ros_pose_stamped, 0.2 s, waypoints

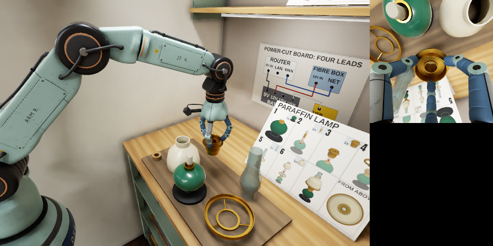R 579 -8 201, 0 0 -100, 72 70 0, 53, tips 0 -35 146, 29 16 146, -31 18 146. Camera 266 -525 613, 32 80 -50, 92 -39 -2
pose: {position: {x: 0.5788, y: -0.0078, z: 0.2009}, orientation: {x: 0.390, y: 0.921, z: -0.001, w: 0.000}}
gripper: {position: 0.0530}
thumb: {thumb_x: 0.0000, thumb_y: -0.0350, thumb_z: 0.1461}
index: {index_x: 0.0289, index_y: 0.0161, index_z: 0.1458}
middle: {middle_x: -0.0306, middle_y: 0.0177, middle_z: 0.1462}

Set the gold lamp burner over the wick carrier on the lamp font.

pose: {position: {x: 0.5584, y: -0.0134, z: 0.2279}, orientation: {x: 0.220, y: 0.976, z: -0.001, w: 0.000}}
gripper: {position: 0.0382}
thumb: {thumb_x: 0.0000, thumb_y: -0.0198, thumb_z: 0.1415}
index: {index_x: 0.0108, index_y: 0.0061, index_z: 0.1387}
middle: {middle_x: -0.0115, middle_y: 0.0049, middle_z: 0.1383}
